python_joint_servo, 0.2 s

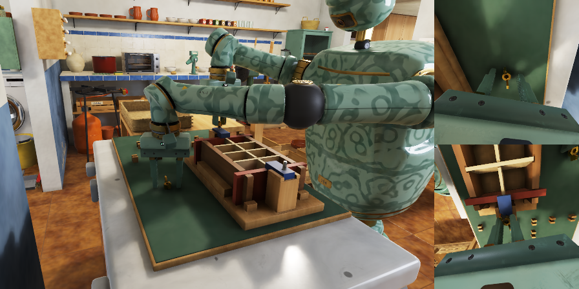R joints 121 37 -95 112 -110 110 -62, 457 -138 143, 0 1 -100, 98 19 0, 16. L joints 100 -9 -89 33 122 -108 -31, 636 -3 31, -1 0 -100, 96 -29 -1, 46. Torso joints 233. Base. Camera 740 632 347, -32 -89 -32, -94 33 4
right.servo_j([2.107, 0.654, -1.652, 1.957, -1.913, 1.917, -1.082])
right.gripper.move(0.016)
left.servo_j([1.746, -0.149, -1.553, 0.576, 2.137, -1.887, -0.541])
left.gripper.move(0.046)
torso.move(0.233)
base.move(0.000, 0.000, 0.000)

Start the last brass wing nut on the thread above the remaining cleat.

right.servo_j([2.107, 0.654, -1.652, 1.957, -1.914, 1.916, -1.081])
right.gripper.move(0.000)
left.servo_j([1.741, -0.148, -1.554, 0.578, 2.130, -1.878, -0.543])
